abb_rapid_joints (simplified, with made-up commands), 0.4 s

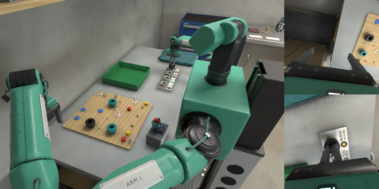R joints 95 104 -98 91 -91 88 -100, 346 -746 83, -1 0 -100, -100 5 1, 13. L joints 105 57 -85 99 -79 105 -136, 571 339 278, 1 0 -100, 0 -100 0, 110. Torso joints 541. Camera 118 619 767, 27 -75 -60, -94 -35 2
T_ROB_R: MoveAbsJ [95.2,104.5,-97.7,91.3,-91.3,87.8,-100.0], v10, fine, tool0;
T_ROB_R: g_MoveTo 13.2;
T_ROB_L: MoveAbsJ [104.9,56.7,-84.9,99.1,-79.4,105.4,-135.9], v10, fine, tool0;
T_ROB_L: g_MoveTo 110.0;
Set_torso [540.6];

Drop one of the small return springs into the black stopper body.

T_ROB_R: MoveAbsJ [95.2,104.6,-97.6,91.6,-91.4,88.0,-99.8], v10, fine, tool0;
T_ROB_R: g_MoveTo 7.6;
